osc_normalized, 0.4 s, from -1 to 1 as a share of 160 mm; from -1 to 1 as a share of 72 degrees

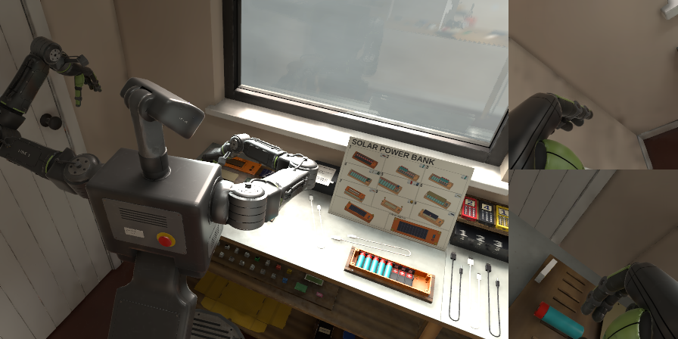R 496 50 62, 3 14 -99, 21 97 14, 23, tips 15 28 124, 24 65 126, 7 66 125, -10 40 66, -21 39 60. L 402 447 394, 0 0 -100, -100 0 0, 96, tips 15 12 123, 21 -106 124, 4 -106 125, -13 -107 122, -28 -104 102. Base. Camera -603 -381 1006, 77 17 -62, 24 -97 3

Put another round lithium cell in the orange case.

[-0.012, -0.012, 0.000, 0.000, 0.000, 0.000, 0.53, 0.000, 0.000, 0.000, 0.000, 0.000, 0.000, 0.000, 0.000, 0.000, 0.000, 0.000, 0.000, 0.000, 0.000, 0.000, 0.000, 0.000, 0.000, 0.000, 0.000, 0.000, -1.00, 0.000, 0.000, 0.000, 0.000, 0.000, 0.000, 0.000, 0.000, 0.000, 0.000, 0.000, 0.000, 0.000, 0.000, 0.000, 0.000, 0.000, 0.000]
